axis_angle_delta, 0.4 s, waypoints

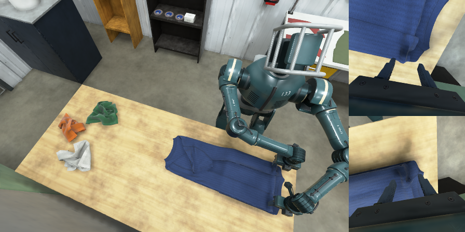R 368 209 913, 1 12 -99, 1 99 12, 59. L 586 209 917, 7 -1 -100, 1 100 -1, 59. Base. Camera 761 -262 1936, -43 -18 -88, -34 94 -3

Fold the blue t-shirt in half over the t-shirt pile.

right position: 0.1 -3.9 2.5; rotation: -1.00 0.03 0.01 2.9; gripper: 5.5
left position: -0.1 -3.4 2.6; rotation: 0.59 -0.80 0.07 0.2; gripper: 5.7
base: 0.0 0.0 0.0
